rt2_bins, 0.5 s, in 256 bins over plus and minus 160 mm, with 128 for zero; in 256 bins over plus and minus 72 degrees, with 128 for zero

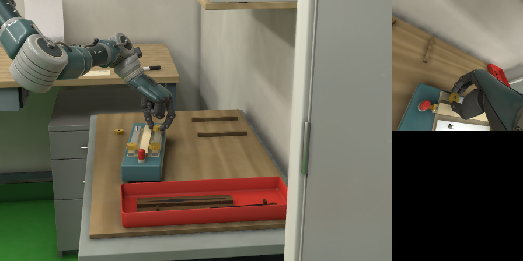R 493 -150 81, 0 0 -100, 93 -37 0, 16, tips 12 31 124, 25 62 125, 7 62 126, -10 40 59, -21 39 54. Base. Camera 415 -1785 623, 10 94 -32, 99 -11 0

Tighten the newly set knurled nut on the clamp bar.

0 128 128 128 128 128 110 252 129 128 128 128 128 128 128 128 128 128 129 127 128 129 126 128 128 128
